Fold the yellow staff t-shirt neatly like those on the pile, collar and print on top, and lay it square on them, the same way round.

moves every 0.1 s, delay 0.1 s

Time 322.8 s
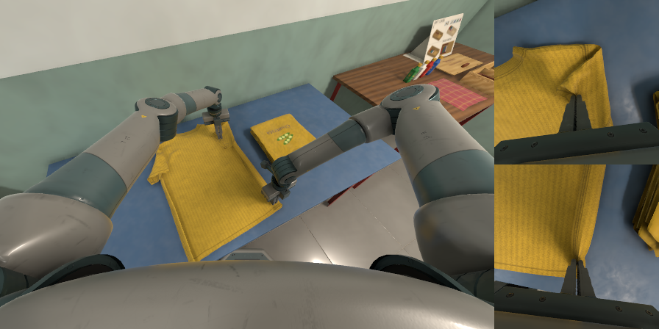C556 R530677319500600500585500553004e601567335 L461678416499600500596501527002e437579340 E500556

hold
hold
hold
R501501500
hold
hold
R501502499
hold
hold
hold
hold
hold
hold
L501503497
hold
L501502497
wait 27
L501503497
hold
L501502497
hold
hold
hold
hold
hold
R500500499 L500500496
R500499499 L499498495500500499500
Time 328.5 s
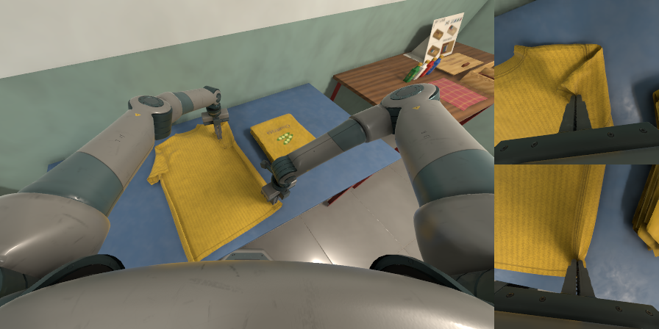C556 R529677319500600500585500552003e600566335 L460677414500600500596500528002e432577340 E500556

R491493493 L488490487500496499500
R489494493 L487492486500495500500
R488495492 L486494486500494500500
R487496491 L485495485500494500500
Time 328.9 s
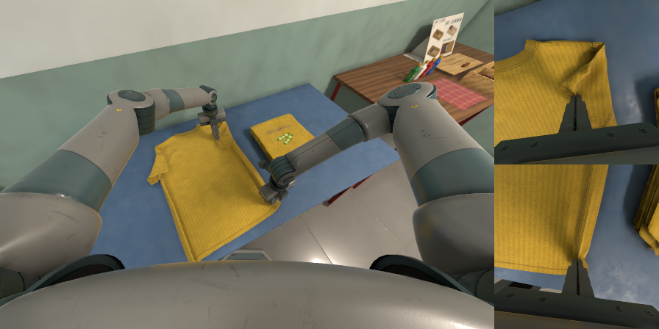C556 R527675317500600500586500552002e598566336 L457674411501600501595499532002e422573340 E500556

R487497491 L485496484499494500500
R486497490 L484496484499494500500
R485498490 L484496484499494500500
R485498490 L484497484500494500500
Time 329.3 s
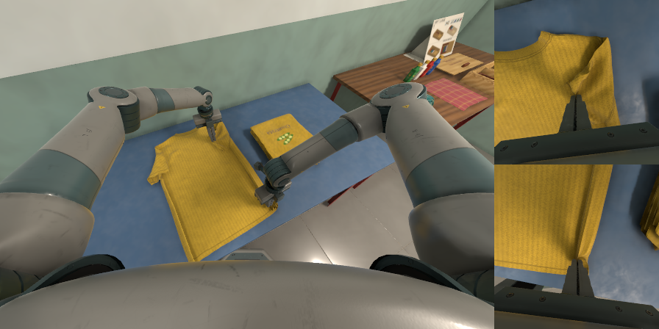C556 R523673314500600500586500552002e594567337 L452673407500600500592500538002e413570338 E500556

R486499490 L484498484500494500500e481492495
R486499491 L484498484500494500500e481495495
R486499491 L485498485499494499500e484494495
R486500491 L485499485499494500500e483498493
